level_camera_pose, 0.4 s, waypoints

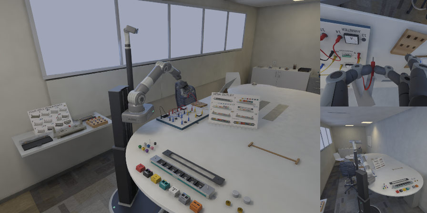R 293 639 2047, 45 85 -26, 61 -8 79, 4, tips 0 -16 159, 30 94 177, 0 11 161, -30 94 177. Base. Camera 798, -1 35 94, 100 2 0
R573660762545585474561492579004t500500500i500500500m500500500r500500500 B500500500

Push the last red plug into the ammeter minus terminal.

R567672756558577474543498590000t500512492i500499500m500481488r500499500
